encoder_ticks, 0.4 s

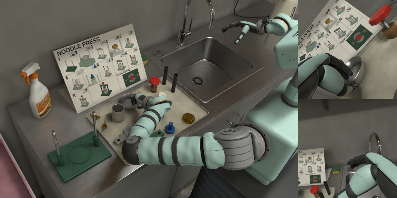R joints -15 92 36 136 -115 51 -98, 397 -274 344, 34 73 -60, 92 -40 3, 81, tips 13 -10 103, 18 89 104, 3 90 105. L joints 55 45 -72 102 29 -76 106, 548 121 39, 33 -1 -94, -94 4 -33, 13, tips 14 -28 103, 18 -53 104, 4 -55 104. Torso joints 340. Base. Camera -88 760 996, 47 -53 -71, -69 -72 8
1877,3092,2458,3592,735,2634,930,81,13,-10,103,18,89,104,3,90,105,2679,2555,1232,3211,2376,1185,3257,13,14,-28,103,18,-53,104,4,-55,104,340,0,0,2048

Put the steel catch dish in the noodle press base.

1877,3092,2458,3592,735,2634,929,81,13,-10,103,18,89,104,3,90,105,2675,2547,1215,3193,2351,1203,3269,10,13,-31,102,18,-51,104,4,-52,104,340,0,0,2048
